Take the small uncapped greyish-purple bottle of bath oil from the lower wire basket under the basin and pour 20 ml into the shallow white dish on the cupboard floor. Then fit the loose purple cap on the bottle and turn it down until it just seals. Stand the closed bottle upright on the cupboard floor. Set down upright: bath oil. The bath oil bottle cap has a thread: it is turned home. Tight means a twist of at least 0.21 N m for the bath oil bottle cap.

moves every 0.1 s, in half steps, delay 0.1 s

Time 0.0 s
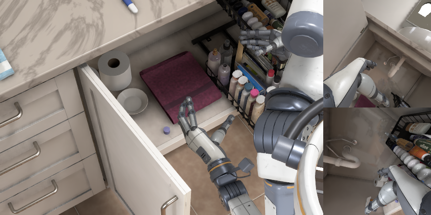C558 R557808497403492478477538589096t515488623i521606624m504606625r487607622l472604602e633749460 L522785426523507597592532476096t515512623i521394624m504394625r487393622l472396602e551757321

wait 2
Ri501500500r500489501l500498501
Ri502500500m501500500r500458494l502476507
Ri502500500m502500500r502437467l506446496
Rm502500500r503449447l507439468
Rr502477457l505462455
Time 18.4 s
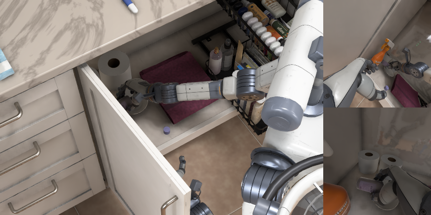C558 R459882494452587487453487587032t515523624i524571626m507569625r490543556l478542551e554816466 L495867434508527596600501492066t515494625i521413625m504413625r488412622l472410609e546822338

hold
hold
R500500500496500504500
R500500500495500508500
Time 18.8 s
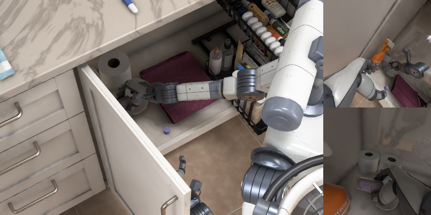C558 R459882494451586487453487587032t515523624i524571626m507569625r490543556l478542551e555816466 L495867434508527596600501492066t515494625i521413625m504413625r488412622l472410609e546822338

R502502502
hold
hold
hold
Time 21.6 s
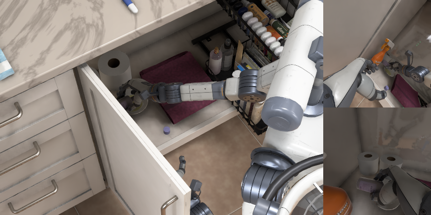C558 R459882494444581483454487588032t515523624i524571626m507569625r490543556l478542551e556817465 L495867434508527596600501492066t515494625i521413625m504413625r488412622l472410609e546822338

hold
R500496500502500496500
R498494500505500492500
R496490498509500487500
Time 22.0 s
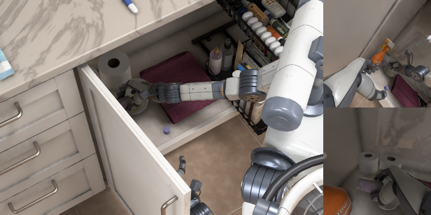C558 R459881494446582483454487588032t515523624i524571626m507569625r490543556l478542551e556817466 L495867434508527596600501492066t515494625i521413625m504413625r488412622l472410609e546822338

R498490498510500481500
R498488498512500477500
R498490498514500477500
R498492496514500477500
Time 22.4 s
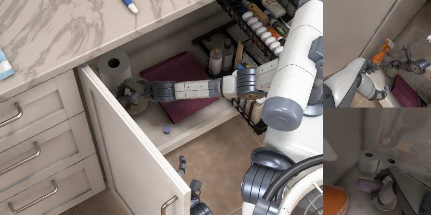C558 R459880494458590491452487587032t515523624i524571626m507569625r490543556l478542551e554815466 L495867434508527596600501492066t515494625i521413625m504413625r488412622l472410609e546822338

R498496498512500479500
R498496498511500483500
R500498500507500489500
R500498500
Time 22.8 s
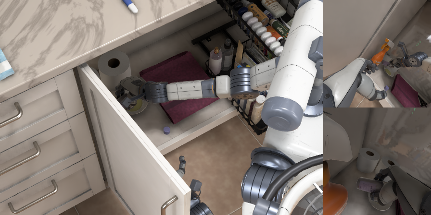C558 R460879494471596499450486586032t515523624i524571626m507569625r490543556l478542551e550813465 L495867434508527596600501492066t515494625i521413625m504413625r488412622l472410609e546822338

hold
hold
hold
hold
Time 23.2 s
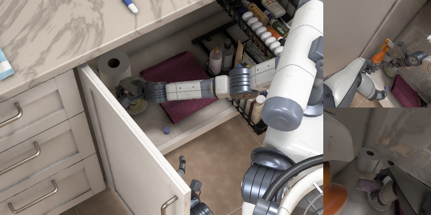C558 R460879494472596499450486586032t515523624i524571626m507569625r490543556l478542551e549813465 L495867434508527596600501492066t515494625i521413625m504413625r488412622l472410609e546822338

hold
hold
hold
hold
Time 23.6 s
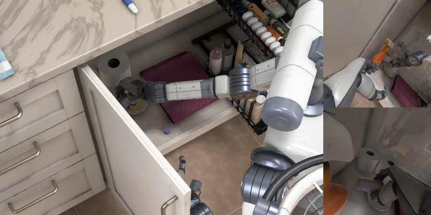C558 R460879494472596499450486586032t515523624i524571626m507569625r490543556l478542551e549813465 L495867434508527596600501492066t515494625i521413625m504413625r488412622l472410609e546822338

hold
hold
hold
hold
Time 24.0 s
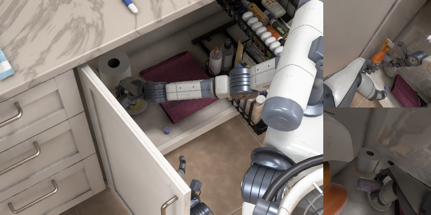C558 R460879494472596499450486586032t515523624i524571626m507569625r490543556l478542551e549813465 L495867434508527596600501492066t515494625i521413625m504413625r488412622l472410609e546822338

hold
R500496500502496496500
R500492500503492492500
R500482500507488483500
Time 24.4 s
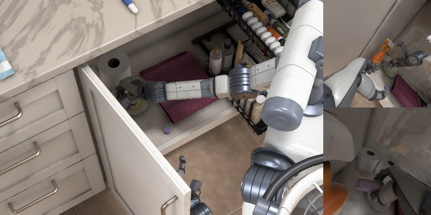C558 R460879494473596499449487585032t515523624i524571626m507569625r490543556l478542551e549813465 L495867434508527596600501492066t515494625i521413625m504413625r488412622l472410609e546822338

R502474498508484477500e493488517
R504470496510480475500
R508472495512478475500
R507474489512476479500
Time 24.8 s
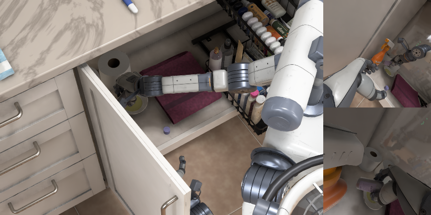C558 R461874494488599503438490578032t515523624i524571626m507569625r490543556l478542551e548811468 L495867434508527596600501492066t515494625i521413625m504413625r488412622l472410609e546822338

R511478487514476481500
R515480485517474484500
R516484480517472488500
R518488478517472492500
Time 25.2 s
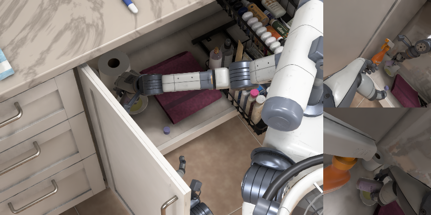C558 R464868491502599514422492562032t515523624i524571626m507569625r490543556l478542551e549811470 L495867434508527596600501492066t515494625i521413625m504413625r488412622l472410609e546822338

R518488476518470494500
R520490474518470494500
R520490474518470496500
R520492474520468496500
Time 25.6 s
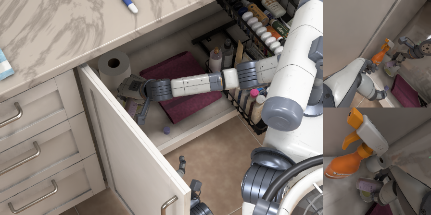C558 R468866486501596528410489542032t515523624i524571626m507569625r490543556l478542551e556813473 L495867434508527596600501492066t515494625i521413625m504413625r488412622l472410609e546822338

R520492476518468496500
R522490476518470496500
R522490474518470494500e524498522
R522492474520470494500e520494522
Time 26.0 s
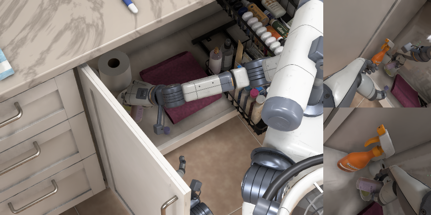C558 R472864481496591541402488518032t515523624i524571626m507569625r490543556l478542551e563815476 L495867434508527596600501492066t515494625i521413625m504413625r488412622l472410609e546822338

R520492476518470496500
R522492474518468496500
R522492474516468497500
R524492474514468499500
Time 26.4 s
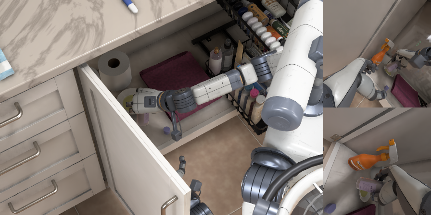C558 R477862476488585551401490493032t515523624i524571626m507569625r490543556l478542551e568814481 L495867434508527596600501492066t515494625i521413625m504413625r488412622l472410609e546822338

R524492472514470501500
R524492472512470503500
R523492470510468505500
R525494470508466505500
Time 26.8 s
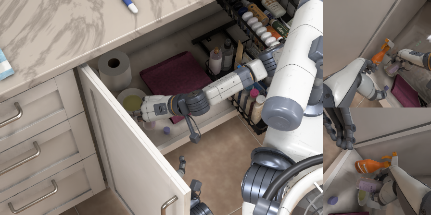C558 R481860470474579555406491468032t515523624i524571626m507569625r490543556l478542551e574813485 L495867434508527596600501492066t515494625i521413625m504413625r488412622l472410609e546822338

R525494468507466505500
R525494468507466507500
R527496465505466508500
R527496465503464508500
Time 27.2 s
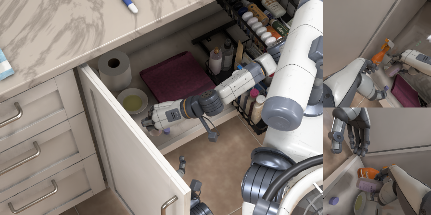C558 R486858463456575550417489445032t515523624i524571626m507569625r490543556l478542551e580810490 L495867434508527596600501492066t515494625i521413625m504413625r488412622l472410609e546822338

R525494466503464510500
R525494466505466510500
R527496465505466508500
R525496468505466508500
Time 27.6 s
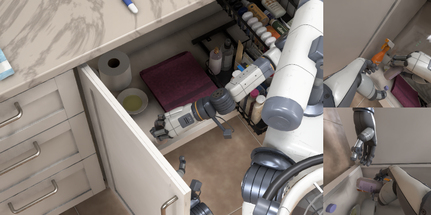C558 R491857454440570538436486425032t515523624i524571626m507569625r490543556l478542551e586807493 L495867434508527596600501492066t515494625i521413625m504413625r488412622l472410609e546822338

R523496466503468508500
R519500466503472508500
R515504467503476506500
R509508467502480504500
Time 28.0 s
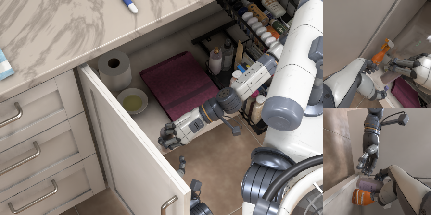C558 R495856447429565525455485412032t515523624i524571626m507569625r490543556l478542551e589804496 L495867434508527596600501492066t515494625i521413625m504413625r488412622l472410609e546822338

R503510466500486504500
R499514466500490502500
R499516468500492502500
R498510478500494502500
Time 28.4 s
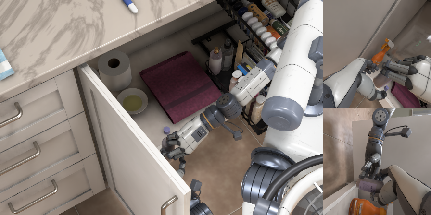C558 R496859439425564518465485408032t515523624i524571626m507569625r490543556l478542551e588806494 L495867434508528596600501492066t515494625i521413625m504413625r488412622l472410609e546822338

R499506486
hold
hold
hold
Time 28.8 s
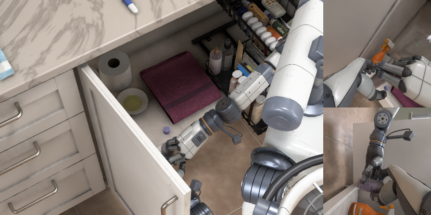C558 R496860436424563517467484407032t515523624i524571626m507569625r490543556l478542551e587808492 L495867434508527596600501492066t515494625i521413625m504413625r488412622l472410609e546822338

hold
R500500500
hold
hold
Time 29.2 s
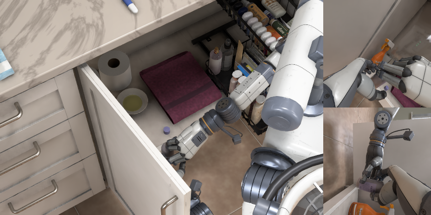C558 R496860436424563517467484407032t515523624i524571626m507569625r490543556l478542551e587808492 L495867434508527596600501492066t515494625i521413625m504413625r488412622l472410609e546822338

R500504500 Lt500495500i500505500m500505500r500505500l500507501
R502508502
R502508502 Lm500505500r500505500
R502508502 Lt500496500i500505500m500505500r500505500l500503500
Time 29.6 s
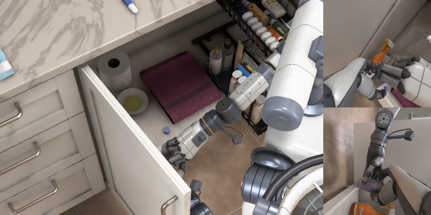C558 R496861436424563517467484407032t515523624i524571626m507569625r490543556l478542551e587809492 L495867434508527596600501492058t515490625i521417625m504417625r488416622l473416610e546822338

Lt500496500i500505500m500505500r500505500l500503500
Lt500496500i500505500m500505500r500505500l500503500
Lt500496500i500505500m500505500r500505500l500503500
Lt500496500i500505500m500505500r500505500l500503500
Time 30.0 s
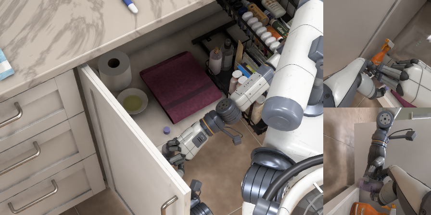C558 R496862437424563517466484407032t515523624i524571626m507569625r490543556l478542551e588809491 L495867434508527596600501492048t515486625i521423626m504423625r488422622l472420610e546822338

Lt500496500i500505500m500505500r500505500l500503500
Lt500496500i500505500m500505500r500505500l500503500
Lt500495500i500505500m500505500r500505500l500503500
Lt500495500i500501500m500499500r500505500l500503500
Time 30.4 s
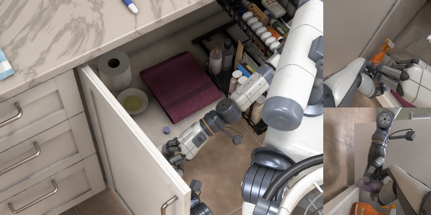C558 R496862437424563517467484407032t515522624i524571626m507569626r490543556l478542551e588809491 L495867434508527596600501492038t515481625i521428626m504428625r488428622l472424610e546822338

Lt500493499i500505499m500502499r500506500l500508500
Lt502476493i500514496m500507497r500504500
Lt504461485i499523493m500513496r500506498
Lt504456481i499525492m500513496r500507498
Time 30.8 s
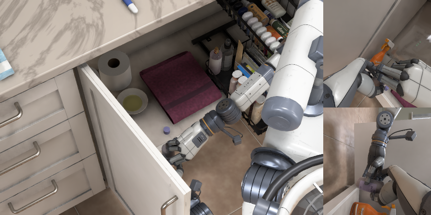C558 R496862437424563517467484407032t515523624i524571626m507569626r490543556l478542551e588809491 L495867434508528596600501492034t516478624i521430625m504429625r487432622l472431610e546822338

Rt502521495i499489497m499489496 Li499526491m501514496l500502500
Rt501507499i500496499m500496499 Lt504457481i499527491m501514496
Rt500499500i500501500m500501500 Lr501507498
Rt501497500i500503500m500503500
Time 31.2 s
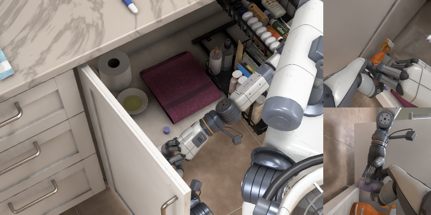C558 R496862437424563517467484407034t514521624i525571625m507570626r490543556l478542551e587809491 L495867434508528596600501492032t516477624i520430625m504430625r487433622l472433610e546822338

Rt501496500i499505500m500505500
Rt501489500i499512500m500514499r500498504l501498503
Rt500491500i499509500m500512499r500499504l501497504
Rt500495500i500505500m500507499r500498507l500499503 Lt501457481
